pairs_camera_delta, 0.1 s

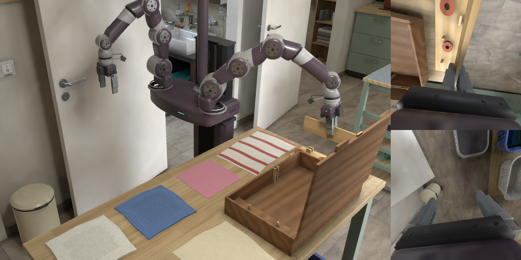R -418 -205 1893, 0 88 48, 70 34 -63, 94. L 583 4 1677, 13 92 36, 72 -33 60, 12. Base. Camera 953, 0 -88 -47

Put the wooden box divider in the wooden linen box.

R: position x=+0 y=+0 z=+0 rotation rx=+0.0 ry=+0.0 rz=-0.1 | L: position x=-3 y=+4 z=-7 grip=-12 | base forward=+0 left=+0 turn_left=+0.0
